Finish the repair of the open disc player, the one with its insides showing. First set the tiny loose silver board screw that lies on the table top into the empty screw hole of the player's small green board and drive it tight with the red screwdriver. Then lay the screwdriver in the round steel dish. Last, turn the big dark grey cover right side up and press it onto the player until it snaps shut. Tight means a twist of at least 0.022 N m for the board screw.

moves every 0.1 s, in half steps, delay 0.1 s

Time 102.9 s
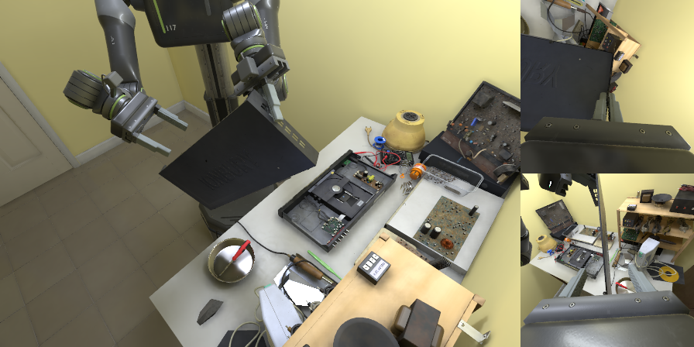C546 R444597377581555479470508405077e387606449 L501578361525558423575438478004e501604446

R542528502496504499500
R548530499496504499500
R544526495
R538524492
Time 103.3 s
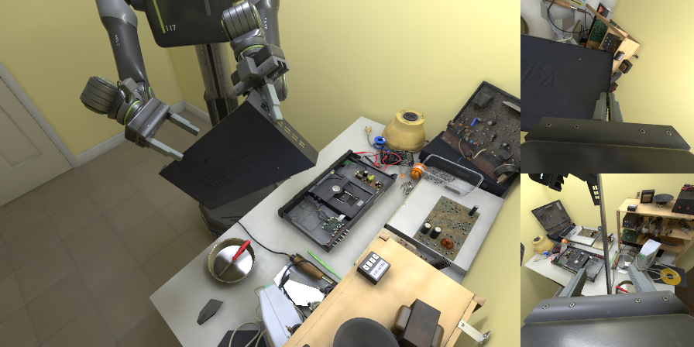C546 R451602376581554476468506405077e394608452 L501578361525558423575438478004e500604446

R534522491
R520512497
hold
R497498506
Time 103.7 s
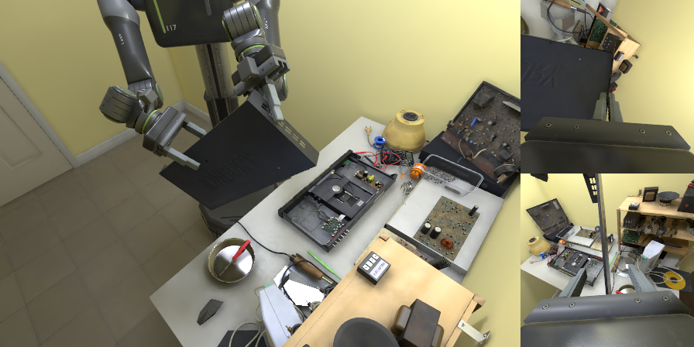C546 R459607374581554476468506405077e399607453 L501578361525558423575438478004e501604446

R497498506500500500460
R499498504500500500460
R497498503500500500460
hold
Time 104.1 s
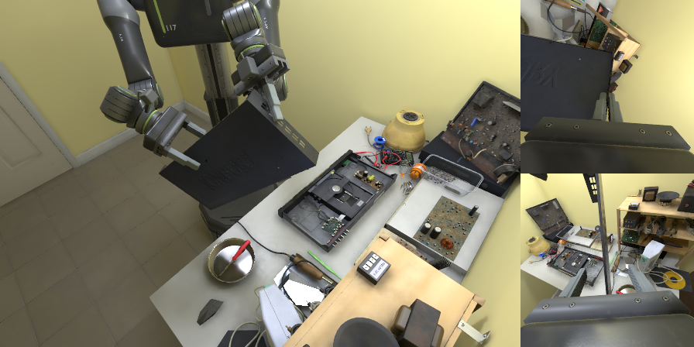C546 R459607374581554476468506405077e399607453 L501578361525558423575438478004e501604446

hold
R499496504500500500460
R499496504500500500460
R499498504500500500463
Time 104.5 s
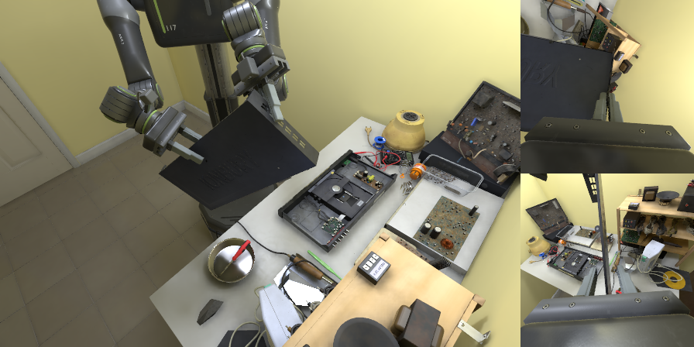C546 R459607374581554476468506405037e399607453 L501578361525558423575438478004e501604446

hold
hold
hold
hold
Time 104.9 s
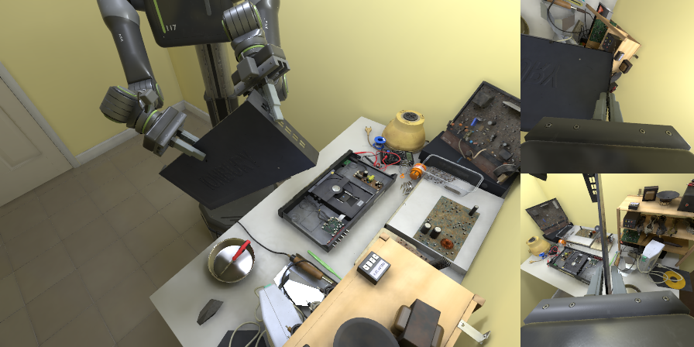C546 R459607374581554476468506405007e399607453 L501578361525558423575438478004e500604446

hold
hold
hold
hold
L497498503497500500525
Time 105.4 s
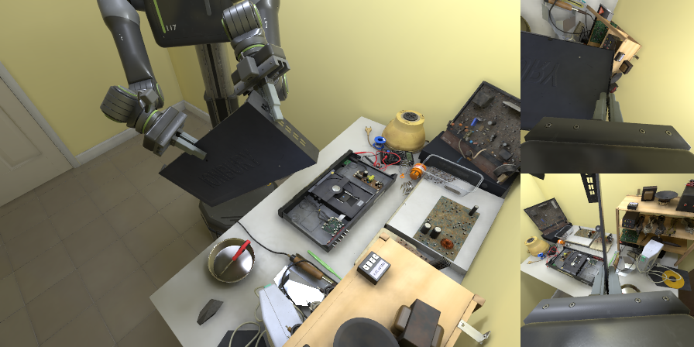C546 R459607374580554475467505406005e399607453 L501578361525559423576439477004e501604445

hold
hold
hold
hold
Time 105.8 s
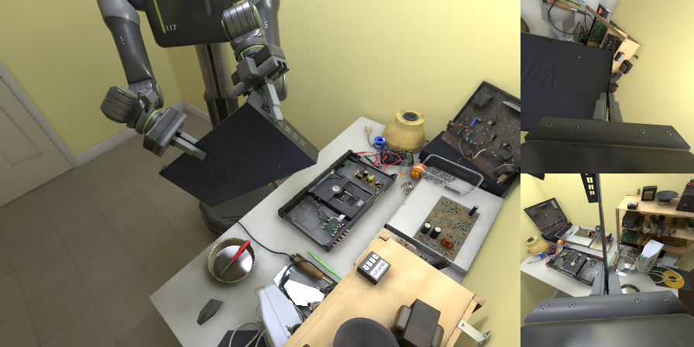C546 R459607374580555476468506406005e399607453 L501578361525558423575438477013e500604446

hold
hold
hold
L502498518
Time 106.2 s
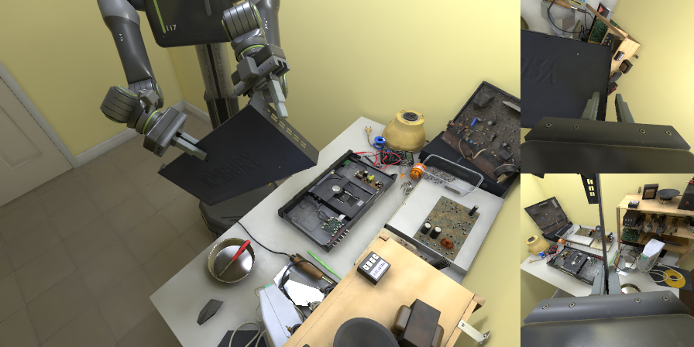C546 R459607374580555476468506406005e399607453 L501578361525558423576438478029e500604446

L512496545
R499494504 L521494565
L522492572
L535506567503500494535
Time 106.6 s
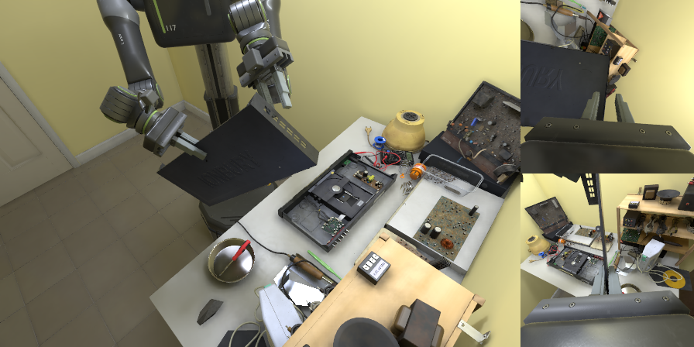C546 R459607374580555476468506405005e399607453 L504578371525558422576438478029e503607449

L558532561505500486500
R494492503496498496500 L572548561507504479500
R490484504490492496500 L572552564508510474500
R483474509484484496500 L562550565511516474500
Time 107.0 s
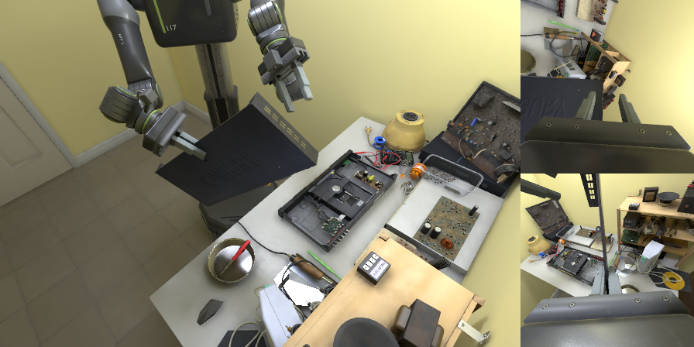C546 R458606374581553476470503405004e398607453 L519587386531558424565429472057e521615465

R475462512480476495500 L546546564512520473500
R466452512474474492500 L528544560512528473500
R461448515470472491500 L509542551512536476500
R461444518466468489500 L492540543512542481500
